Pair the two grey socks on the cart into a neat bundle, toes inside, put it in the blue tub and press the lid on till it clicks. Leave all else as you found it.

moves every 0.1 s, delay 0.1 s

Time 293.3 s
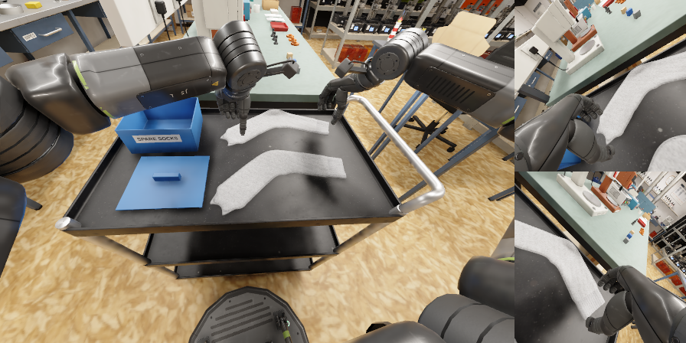C551 R559577374500600500473500596057t515511624i521583626m504583625r488583622l472585609e615534289 L490576356500600500526499403057t515489625i521417626m504417625r488417622l472415610e429532288 E484540

R497518496t500505500i500495500m500495500r500495500l500495500 L498520500501501500500t500496500i500505500m500505500r500505500l500503499e498515503
R497524496500502500500t500504500i500495500m500495500r500495500l500495500 L498525501t500496500i500505500m500505500r500505500l500503500
R497525496t500504500i500495500m500495500r500495500l500495500 L498527500i500505500m500505500r500505500l500504500
R498523496t500504500i500495500m500495500r500495500l500495500e500505501 L498525499500501500500t500496500i500505500m500505500r500505500l500505500
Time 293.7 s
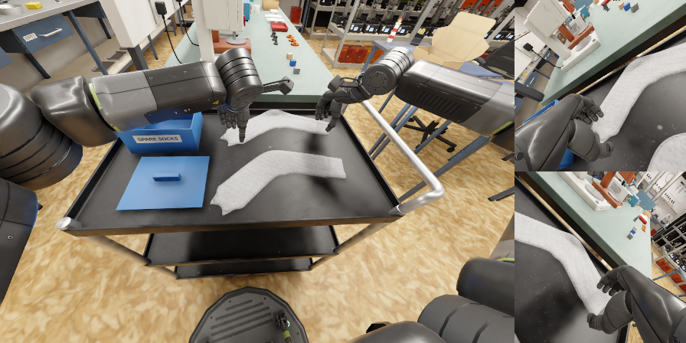C551 R558586373500600500476500597046t515516624i521577626m504577625r488577622l472578609e616537289 L489586357500600500525500403046t515484625i521423626m504423625r488423622l472419609e428538289 E484540

R499517497t500504500i500495500m500495500r500495500l500495500e500503501 L499518499t500496500i500505500m500505500r500505500
R499510499t500504500i500494500m500495500r500495500l500495500e499501501 L499510499t500496500i500505500m500505500r500505500l500504500
Rt499504500i500494500m500495500r500495500l500495500 L499503499t499495500i500506500m500505500r500505500l500505500
Rt499504500i500494500m500495500r500495500l500495500 Lt499495500i500506500m500505500r500505500l500505500
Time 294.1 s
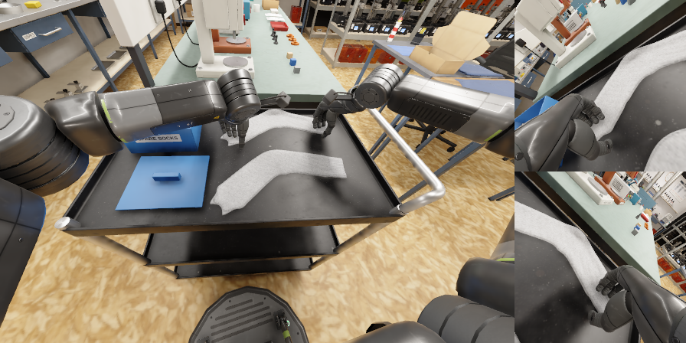C551 R558591373500600500476500597035t515520624i521571626m504570625r488571622l472572609e616537289 L489591357500600500524500403036t515480625i521429626m504429625r488429622l472425609e428541289 E484540

R500501498t500504500i500494500m500495500r500495500l500495500 Lt500495500i500506500m500505500r500505500l500505500
Rt500504500i500494500m500495500r500495500l500495500 Lt500495500i500506500m500505500r500505500l500505500
Rt500505500i500494500m500496500r500495500l500495500 Lt500495500i500506500m500505500r500505500l500505500
Rt500505500i500494500m500496500r500495500l501495500 L500501498t500495500i500506500m500505500r500505500l500505500
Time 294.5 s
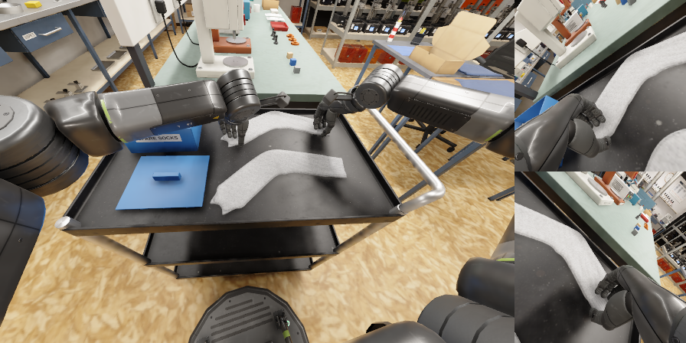C551 R558591373500600501476499597024t515525624i521563626m504564625r488565622l472566609e616537289 L489591357500600501524501403023t515474625i521436626m504436625r488435622l472431609e428541289 E484540

Rt500505500i500494500m500496500r500495500l501495500 Lt500494500i500506500m500505500r500505500l501505500
Rt500505500i500494500m500496500r500495500l500495500 Lt500494500i500506500m500505500r500505500l501506500
Rt500505500i500494500m500496500r500495500l500495500 Lt500494500i500505500m500505500r500505500l500505500
Rt500505500i500494500m500496500r500495500l500495500 Lt500494500i500506500m500504500r500505500l500505500
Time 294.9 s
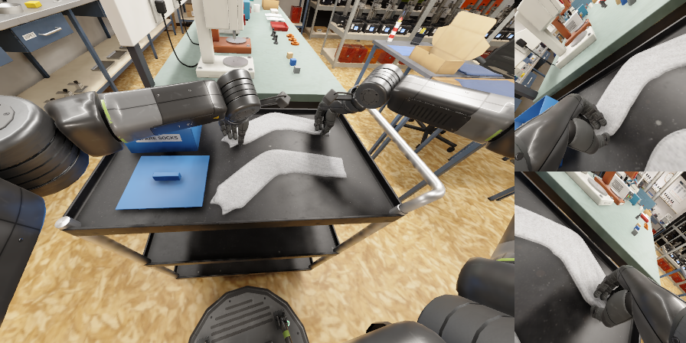C551 R558591373500600501476499597012t515531624i521556626m504559625r488559622l472560609e616537289 L489591357500600501524501403009t515467625i521443626m504442625r488441622l473438609e428541289 E484540

Rt500505500i500494500m500496500r500495500l500495500 Lt500494500i500506500m500504500r500505500l500505500
Rt500505500i500494499m500496500r500495500l500495500 Lt500494499i500506499m500504500r500505500l500505500
Rt500505500i500494499m500496501r500494500l500495500 Lt500494500i500506499m500504501r500505500l500505500
Rt500505500m500496501r500494500l500495500 Lt500494500i500505499m500504500r500505500l500505500
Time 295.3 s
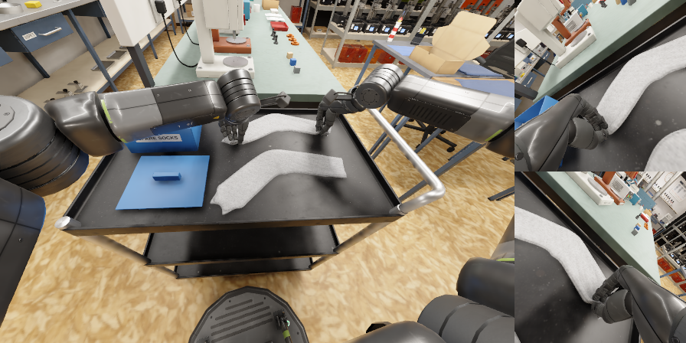C551 R558591373500600500476500597001t515536625i521550625m504554625r488552622l472553609e616537289 L489591357500600501524501403000t515461625i521450625m504447625r488447622l472444609e428541289 E484540

Rt500507499m500496500r500494500l500496500 L499501498500500500500t500494500m500505500r500505500l500506500
Rt500508499m500495500 Lt500493499m500505500r500504500l500506500
Rt500504499m500495500 Lt501489496i500505498m500502499
Rt501512496i499495498m500498498 Lt503471487i498514494m500506496
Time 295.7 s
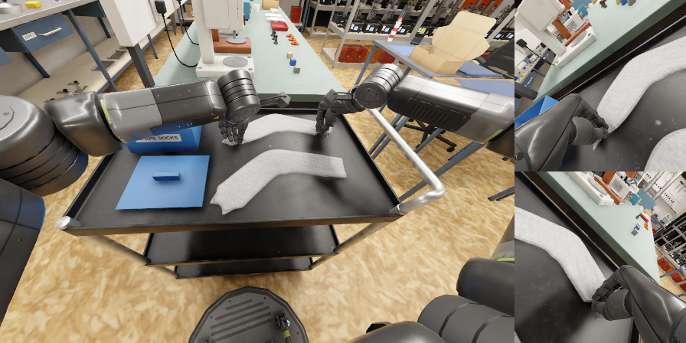C551 R558591373500600500476499597000t515536626i521550626m504550626r488547622l472549609e616537289 L489591357500600501524501403000t514460626i521452625m504451626r488452622l472450610e428541289 E484540

Rt503529488i498485494m500494496 Lt506456476i497522489m501510494
Rt505543477i497477489m501490494 Lt508455473i496524487m501510494
Rt506546472i497474486m501487493 Li495523487
Lt507461475
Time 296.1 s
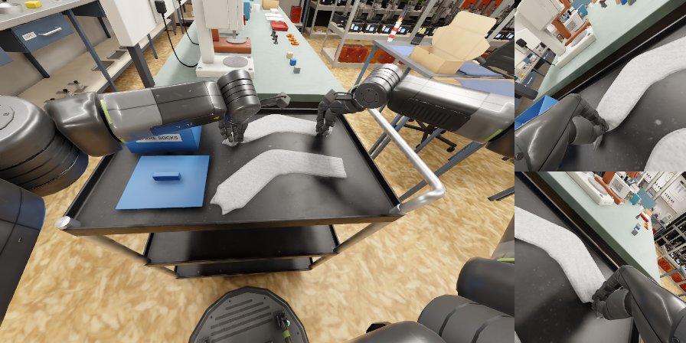C551 R558591373500600500476500597000t516539625i522549625m505551625r488547622l472549609e616537289 L489591357500600501524501403000t513451623i522453624m504451625r488453622l472451609e428541289 E484540

R500499500 L499499500
R499495501t506545473 L499494501
R498488504 L498487504
R497477507 L497477507
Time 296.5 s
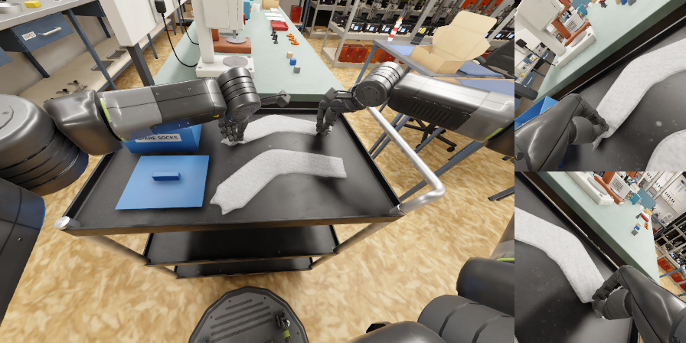C551 R558589374500600500476500597000t516540625i521550626m506551626r488547622l472549609e615536289 L489589358500600500525500403000t513451623i522453624m503451625r488453622l472451609e428540289 E484540

R496469509 L497470509
R496465511 L496466511
R496464512 L496465512
R495463514 L495464513t502506502i499496501m501499501r500496500l500496500
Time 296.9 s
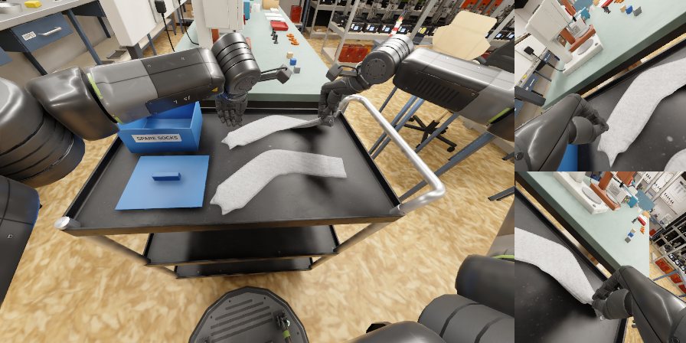C551 R557576379500600500476500597000t516540625i521550626m506551626r488547622l472549609e611532293 L487576363500600500524500403000t513451623i522453624m503451625r488453622l472451609e431534288 E484540

R495463515e483484511 L495463514
R495464515e482484511 L495464515t502505501
R496466514e482485510 L496467514t502492496i500506498m500503499r500499500
R496475510 L497475510t502490496
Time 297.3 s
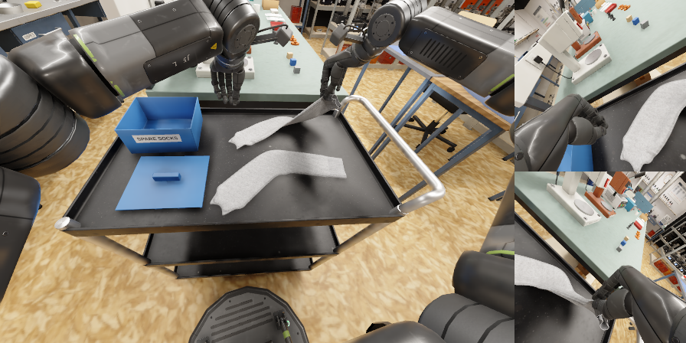C551 R555562386500600500475500597000t516540625i521550626m506551626r488547622l472549609e604526297 L486562370500600500525500403000t513455624i521449626m504450626r488449622l472447609e438528288 E484540

R498485506 L498485506t502493497i500505498m499502499
R498491503 L498491503t501500500i499500500m500499500
Lt501502500i500499500m500499500
Lm500499500
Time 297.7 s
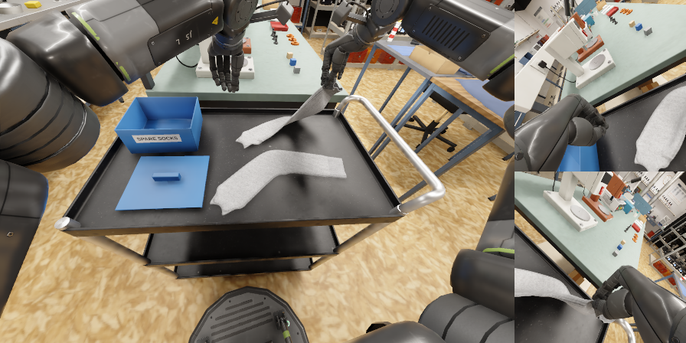C551 R555558388500600500475500597000t516540625i521550626m506551626r488547622l472549609e602524298 L485558372500600500524500403000t513455623i522449626m503449626r488449622l472447609e441526287 E484540

Lt501500499
Li500501500
hold
Lt500499499
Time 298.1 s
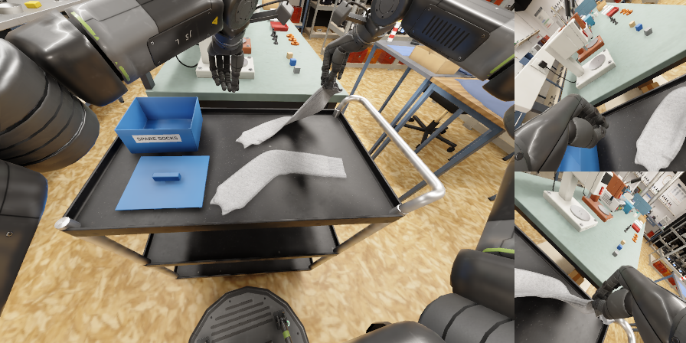C551 R555558388500600500476500597000t516540625i521550626m506551626r488547622l472549609e602524298 L485558372500600500524500403000t513456623i523449626m503449625r488449622l472447609e441526287 E484540

hold
hold
L501501496t501500500i500499500m500499500r500499500l500499500
L505503493t500511502i502490502m499489502r499490501l498489502
L509506489t500528502i502471503m499474502r499479501l499477502
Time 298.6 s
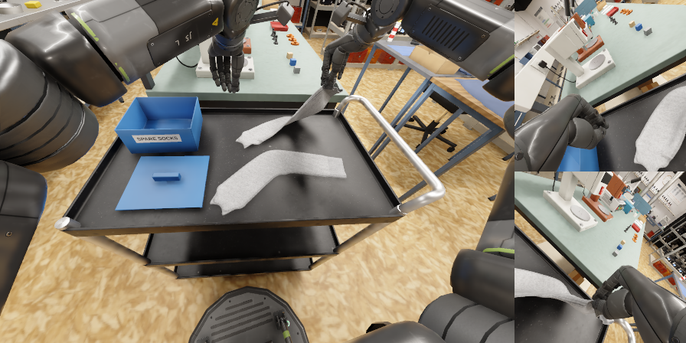C551 R555558388500600500476500597000t516540625i521550626m506551626r488547622l472549609e602524298 L486559371500600501524500403000t513458623i523449626m503446626r487447622l472445610e440526287 E484540

L513508486t501535501i502463502m500468501r500469500l500474501
L515510484i499473500m501478499l502478498
L516511483i498484497m502488498l502486498
L515512484r500494499l501492498
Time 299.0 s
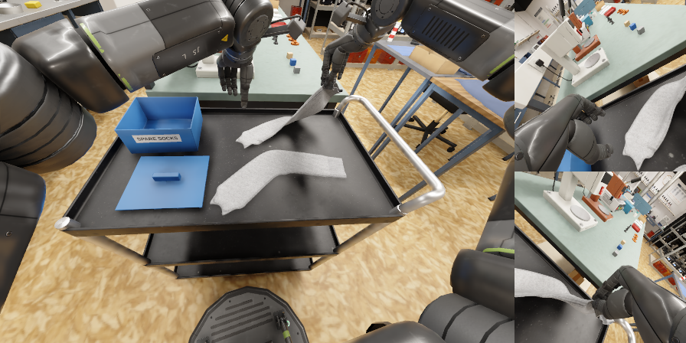C551 R555558388500600500476500597000t516540625i521550626m506551626r488547622l472549609e602524298 L492563365500600501525501403060t514491624i523417628m503416626r487417622l472416610e439527287 E484540

L514514485t501501500i499497497
L512517487
L509520489i499500499
L507521490i499500500
